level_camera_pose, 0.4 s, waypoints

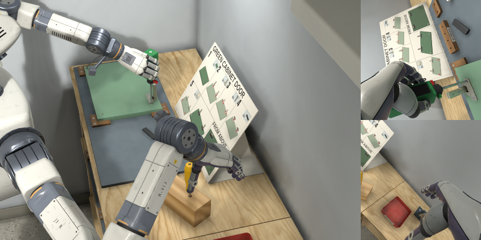R 71 982 1028, 0 100 0, 86 0 51, 96, tips 15 -12 123, 21 106 124, 4 106 125, -13 107 122, -28 104 102. L -117 1153 1756, 49 66 56, -71 -7 70, 36, tips 14 -19 124, 20 -71 125, 4 -70 125, -13 -69 122, -28 -68 109. Base. Camera 1328, 0 61 79, 100 0 0
R518745507500600500586500551096t500500500i500500500m500500500r500500500l500500500 L471788689549566556429493570036t500500500i500500500m500500500r500500500l500500500 B500500500

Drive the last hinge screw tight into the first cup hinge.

R518746507 L470794690548568556429492570021t504467490i500518495m501509497r501504499l501502500
